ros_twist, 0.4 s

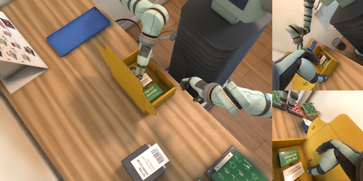R 489 -4 147, 9 1 -100, 90 42 8, 54, tips 13 6 104, 17 73 105, 3 73 105. L 439 185 184, 14 -11 -98, 12 99 -9, 40, tips 12 -13 104, 18 -66 105, 3 -66 105. Base. Camera 790 319 979, -25 -31 -92, -76 65 -1

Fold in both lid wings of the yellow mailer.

right_twist: {linear: {x: -0.005, y: -0.127, z: 0.073}, angular: {x: -0.01, y: -0.19, z: 1.10}}
right_gripper: {position: 0.040}
right_thumb: {thumb_x: 0.000, thumb_y: 0.006, thumb_z: 0.000}
right_index: {index_x: 0.000, index_y: -0.007, index_z: 0.000}
right_middle: {middle_x: 0.000, middle_y: -0.001, middle_z: 0.000}
left_twist: {linear: {x: 0.165, y: -0.110, z: 0.098}, angular: {x: -0.17, y: -0.12, z: -0.54}}
left_gripper: {position: 0.041}
left_thumb: {thumb_x: 0.000, thumb_y: 0.000, thumb_z: 0.000}
left_index: {index_x: 0.000, index_y: 0.000, index_z: 0.000}
left_middle: {middle_x: 0.000, middle_y: 0.000, middle_z: 0.000}
cmd_vel: {linear: {x: 0.000, y: 0.000}, angular: {z: 0.000}}
